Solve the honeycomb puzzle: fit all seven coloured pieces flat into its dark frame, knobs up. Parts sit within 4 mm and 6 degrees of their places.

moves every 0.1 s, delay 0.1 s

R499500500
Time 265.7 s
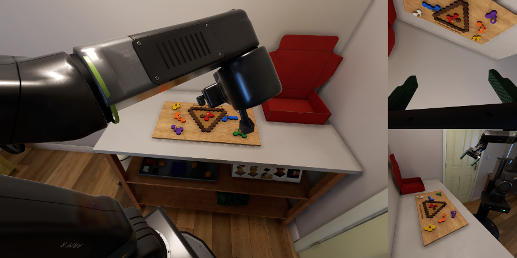C545 R514565360494559581410531471110e442506262

R498502505498499498500
R496506514495497496500
R494512526492494494500
R493517536489493493500
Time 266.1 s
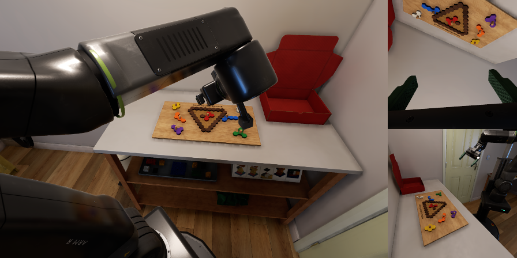C545 R513567364494563577412533466110e444506263

R493520542488493492500
R492523545489493491500
R492524545489493491500
R492525543489493492460
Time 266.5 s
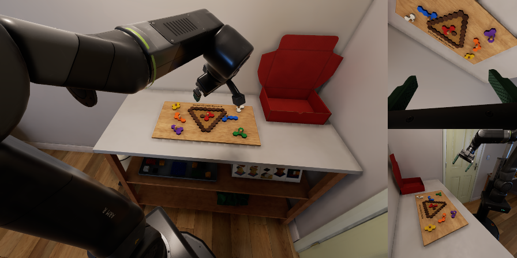C545 R510577383495576564421536451110e456504273

R493525541489492492460
R494526539489492492460
R495526537489493492500
R496527535489493491460
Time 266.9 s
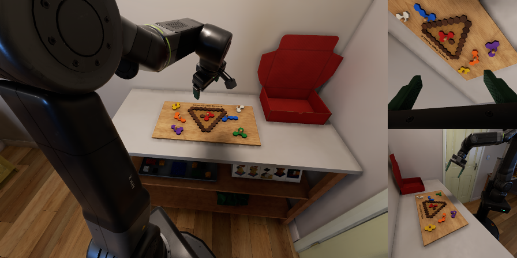C545 R507588400498587549432535436085e464506293

R496527533489493491460
R497528531489493492473
R498528528489493492500
R499529527489492492500
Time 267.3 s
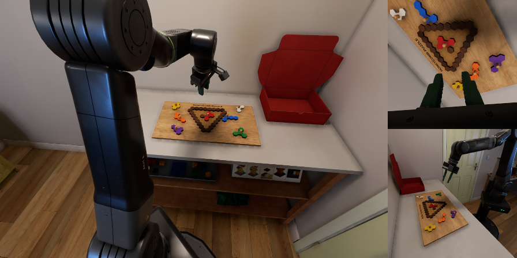C545 R506600415505594534443531423029e467512313

R500529525489492491500
R501530524489493491500
R501531521490493492500
R502532520489493492500
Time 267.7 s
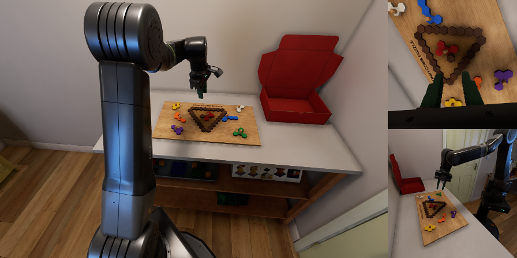C545 R506613426515597518456523413029e467521332

R503531518489493492500
R504532516489492492500
R505531513489492491500
R505530511489493491500
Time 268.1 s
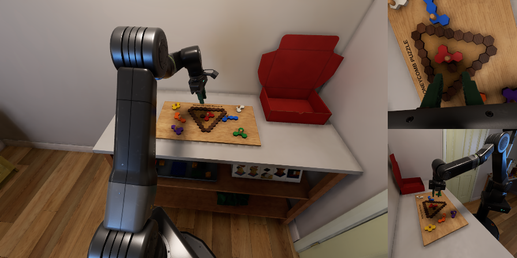C545 R508628434525597504469512406029e467534349

R504524508490493492500
R504517504492494494500
R503510501495496496500
hold
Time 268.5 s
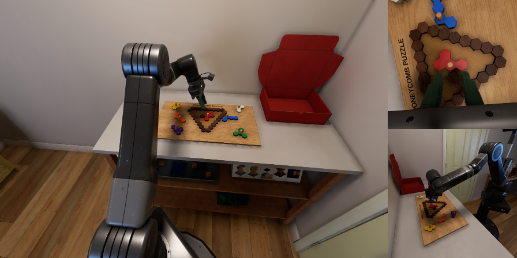C545 R510638437535593493479501402029e466545359

R500500499499500499500
hold
R499499499
hold
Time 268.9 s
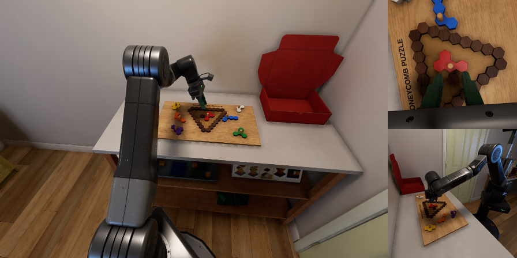C545 R510638437537593492479499402029e465547361

hold
hold
R500498498
R500497497
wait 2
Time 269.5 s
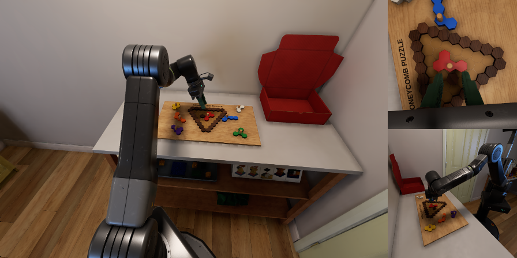C545 R510638437537593492479500402029e465547361

R501501499
R505511499
R509521499
R511526499
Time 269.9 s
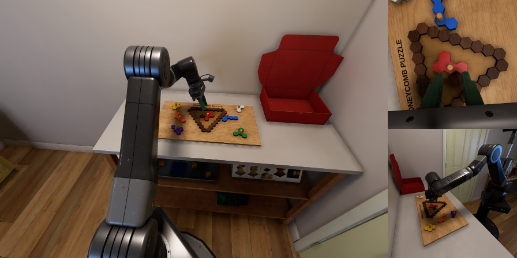C545 R511641437537593492479500402029e466548361

R511525499
R509520499
R505514498501500500472
R501506498
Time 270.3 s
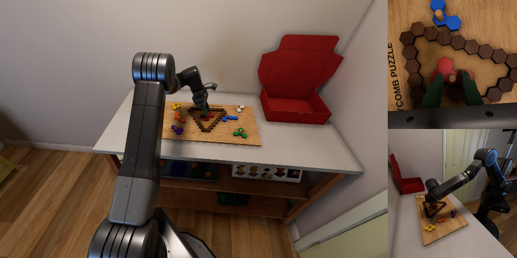C545 R515651437537593492479499402029e469553365

R500502499
R500500499
hold
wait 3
R500496499
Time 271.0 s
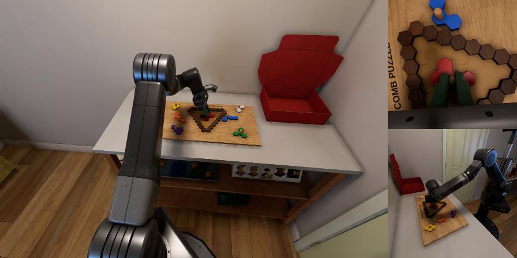C545 R516652437537593492479500402011e469554365

R500493499
R500488499
R500484498500499500500
R500482498500494500500
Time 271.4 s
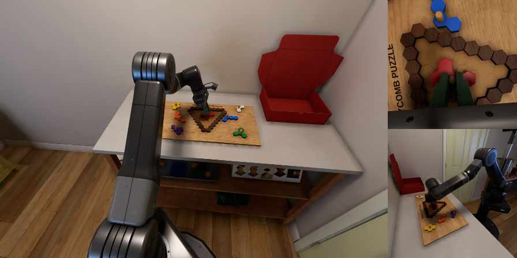C545 R516649437537593492479500402011e469553364

R500483498500489500500
R500487497500485500500
R500491496500482500500
R500495495500481500500
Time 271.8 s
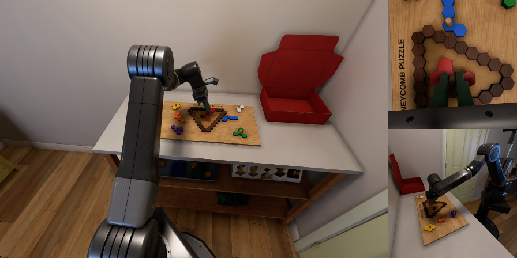C545 R516643437537593499497500400011e468547360

R500497495500481500500
R500497495500481500500
R500498495500481500500
R500498495500481500500
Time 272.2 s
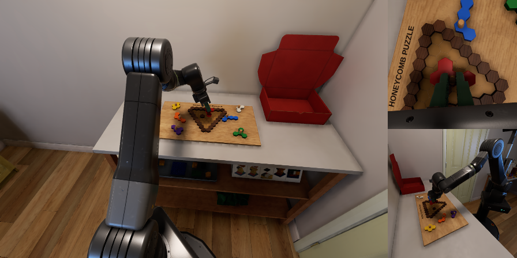C545 R516642435536593509526499403011e469541356

R500499495500481500500
R500499495501481500500
R499499495500481501500
R499498495500481501500
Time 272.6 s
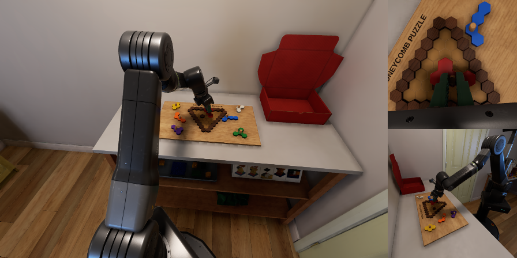C545 R516642433532593520553500415011e470537351

R500499495500480500500
R500499495500481500500
R499499496500481500500
R499499495500481500500
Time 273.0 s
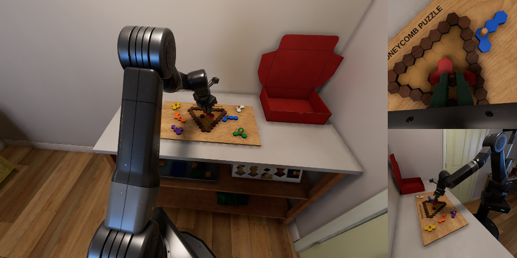C545 R516642432525593528575500434011e471534348

R499499495500481500500
R500499495500481500500
R500499495500480500500
R499499495500480500500
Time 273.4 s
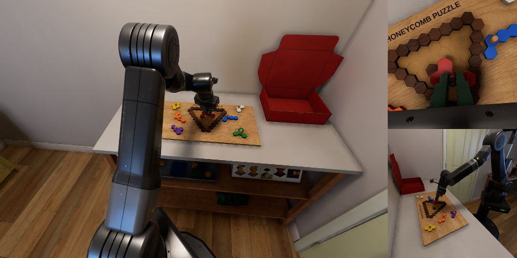C545 R515642430516593534591500458011e473531345

R499499495500481500500
R499499495500481500500
R499499495500481500500
R500499495500481500500
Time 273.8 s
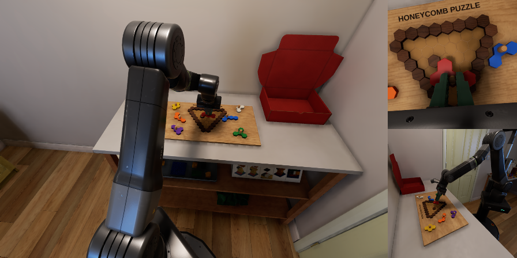C545 R515642429506593537599500486011e476530343

R499499495500480500500
R499499495500480500500
R499499495500481501500
R499499495500481501500
